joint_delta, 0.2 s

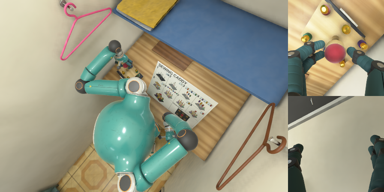R joints 137 -10 -123 102 131 -115 39, 266 -113 109, 17 -99 -1, 35 7 -93, 126, tips 0 -75 146, 12 74 147, -12 74 147. L joints -66 4 92 141 -79 103 130, -101 460 145, 1 2 -100, -100 8 0, 42, tips 0 30 145, 12 -29 146, -12 -29 146. Torso joints 409. Base. Camera 210 -32 1073, -15 28 -95, 99 11 -13

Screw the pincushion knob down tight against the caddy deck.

R499499499499500500500500 L500501499501501502743501t500500500i500500500m500501500 B500500500
